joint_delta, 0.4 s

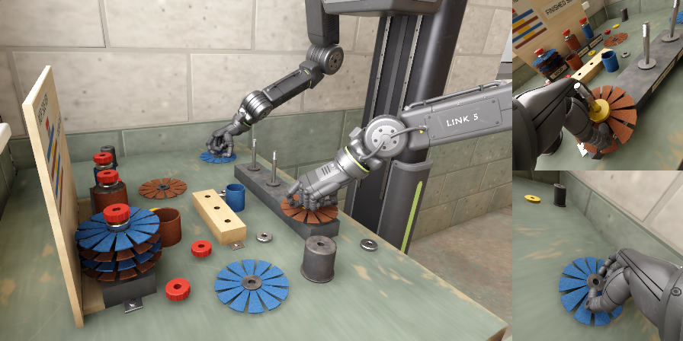R joints -30 13 -6 100 -30 -42 95, 314 -287 3, 27 18 -94, 56 -83 0, 16, tips 14 19 90, 14 59 91, 5 36 62, -8 34 55, -18 33 50. L joints -16 46 -40 110 15 -29 37, 290 152 44, -10 -25 -96, -94 34 1, 29, tips 13 -10 91, 13 -68 92, 5 -37 54, -8 -35 49, -18 -34 44. Torso joints 932. Base. Camera 658 595 358, -44 -81 -39, -88 46 4

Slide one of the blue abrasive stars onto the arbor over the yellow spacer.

R494503500516506490494485t500504499i501494498m500500496r500500497l501500498 L498505503513501491503501t499500500i500499500m500501508r500503505l501502505 B500500500
